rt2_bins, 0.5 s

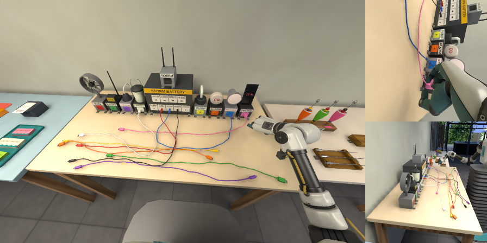R 540 -363 71, 58 -30 -76, 46 89 0, 8, tips 17 31 107, 18 63 108, 7 43 74, -10 40 66, -21 39 59. Base. Camera 94 2 582, 67 6 -74, 8 -100 -1

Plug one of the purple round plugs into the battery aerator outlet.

0 92 120 127 125 119 60 235 128 128 128 128 128 128 128 128 128 128 128 128 128 128 128 128 128 128
